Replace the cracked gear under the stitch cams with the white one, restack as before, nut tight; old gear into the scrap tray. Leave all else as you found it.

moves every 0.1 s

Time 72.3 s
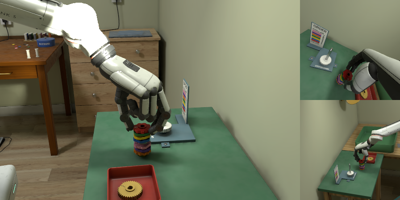C523 R495592421502600500598498479041t521534677i534597678m509596678r486557594l470555584e369500383

Rt500504499i500500499m500501499r500501498l500500499
Rt501509498i499498499m500499499r500500496l501500496
Rt501510498i499495499m500496499r500500496
Rm500496499r500500496l501501496
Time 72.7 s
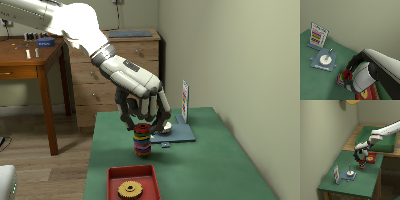C523 R495592421502600500598498479041t521536676i534599678m509598678r486557590l470555581e369500383

R499497500t501510498i499492499m500494498r500500496l501501496
R499491500r500501496
R500483501r500501496l500501497
R502477502t501511498m500495499r500501496l500501497
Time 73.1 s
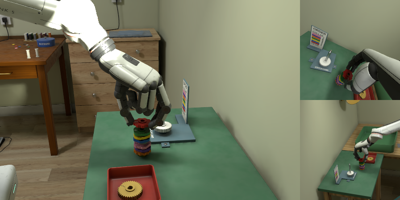C523 R495587421503600500598497479040t521536676i534598678m509597677r486557585l470557576e368500383

R505474507
R508475515r500501496l500501497
R513480523
R518487531
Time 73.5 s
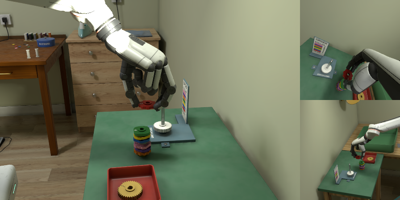C523 R499577429502600500598498478040t521536676i534597678m509597677r486558581l469558573e371500384

R520493535r499502499l500501499
R520498536
R517500531
R514501525r500502499
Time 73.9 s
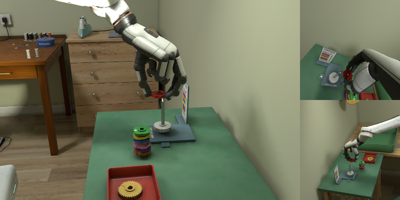C523 R507577444502600499598498478040t521536676i534597678m509597677r486560580l469559572e384500391

R510501518
R507501511
R503501506
hold
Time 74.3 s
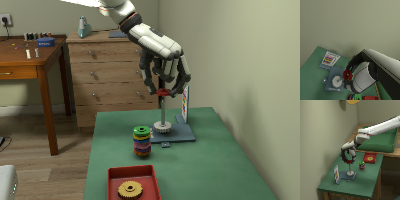C523 R510577448502600499598498479040t521536676i534597678m509597678r486561579l469559572e389501395

hold
hold
R500499499
hold
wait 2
